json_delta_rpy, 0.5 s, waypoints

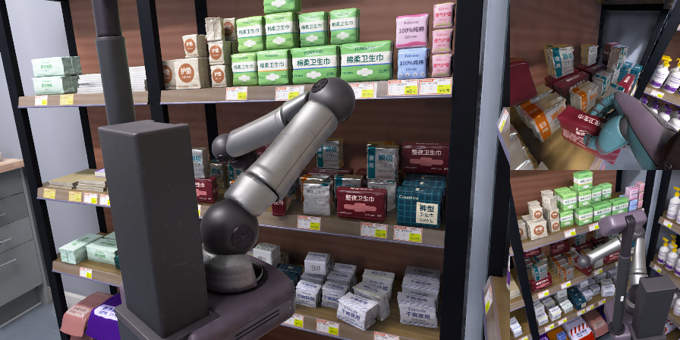R 455 244 966, 48 24 -84, 62 -77 14, 35, tips 15 21 125, 21 70 126, 4 71 126, -13 67 123, -29 68 111. Base. Camera -391 -607 1330, 64 73 -25, 74 -67 -7

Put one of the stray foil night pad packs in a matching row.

{"arm": {"position": {"x": 0.0, "y": 0.0, "z": 0.1}, "grip": 0.67, "thumb": {"thumb_x": 0.0, "thumb_y": -14.0, "thumb_z": -1.0}, "index": {"index_x": 0.0, "index_y": 15.3, "index_z": -0.1}, "middle": {"middle_x": 0.0, "middle_y": 16.0, "middle_z": 0.0}, "ring": {"ring_x": 0.1, "ring_y": 18.8, "ring_z": -1.0}, "little": {"little_x": 1.2, "little_y": 19.3, "little_z": -1.4}}, "base": {"forward": 0.0, "left": -0.1, "turn_left": 0.0}}
